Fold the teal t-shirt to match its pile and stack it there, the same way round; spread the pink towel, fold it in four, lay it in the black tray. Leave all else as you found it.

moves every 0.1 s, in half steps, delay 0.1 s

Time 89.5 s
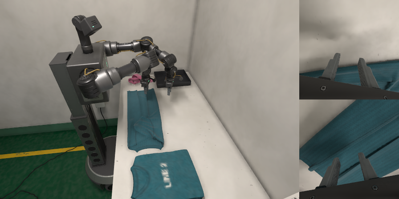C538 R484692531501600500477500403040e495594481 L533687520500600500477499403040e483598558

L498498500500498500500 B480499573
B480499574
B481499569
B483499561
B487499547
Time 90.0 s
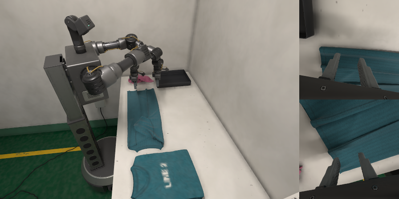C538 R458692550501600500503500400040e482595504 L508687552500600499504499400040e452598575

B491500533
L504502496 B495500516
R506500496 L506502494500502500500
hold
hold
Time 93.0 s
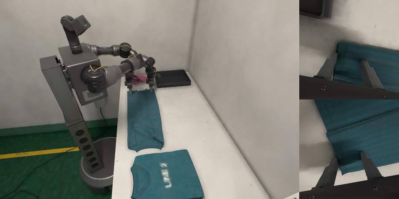C538 R449714556500600500511500401050e475614510 L498714562500600500511500401051e445617574

R500516496e500522498 L500516496
R500514500 L500512500
L500506500
hold
L500506500500500500500
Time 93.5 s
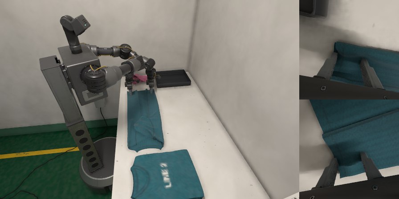C538 R449716555500600500511500401050e476617509 L498716562500600500511500401051e445618573

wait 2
R500506498500500500492 L500506498500500500491
R500506494500500500490 L500506494500500500490
R501506492 L501504492
R503506492498500500490 L501506492498500500490
R503506492498500500490 L501506492498500500490
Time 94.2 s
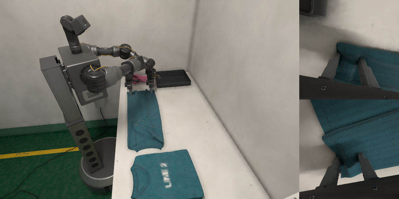C538 R449716555500600501511501401034e477617509 L498716561500600500511500401035e445618573

R503506492498500500497 L500504494500500500496
R501506492 L501504492e507494492
R503506492500500500492e509512493 L503506492500500500493e505494492
R503506492e509514493 L503504490e505494492
R503506492500500502495 L501504492498500500495
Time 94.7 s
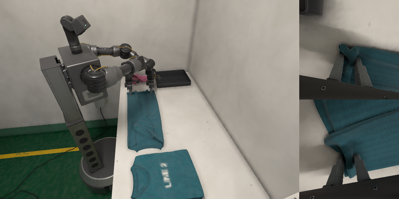C538 R449716553500600500511500401022e478617508 L498716560500600500511500401022e446617572

R503506492 L501506492
R501506492498500500492 L500506494500500500493
R501506490 L501504492
R501506490498498500494 L501504492500500502494
R501506490500498500494 L503506490498500502494
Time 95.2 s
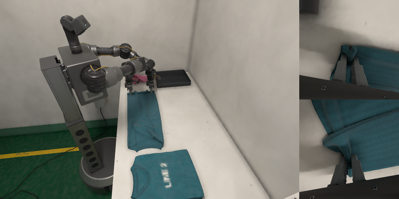C538 R450716551500600500511500401008e480618507 L499716558501600500511500401008e446617571

R501506490500500500500 L503506490
L501506492500500500500
R502506494
hold
hold
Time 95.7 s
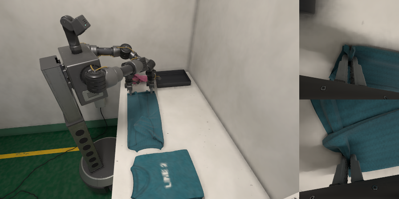C538 R450716550500600501511501401008e481618506 L499716557500600501511501401007e446617570

hold
R500500496 L500500496
R501492492 L501494492
R503480486 L501484488
R503468482 L501472486
R501458478 L501462484
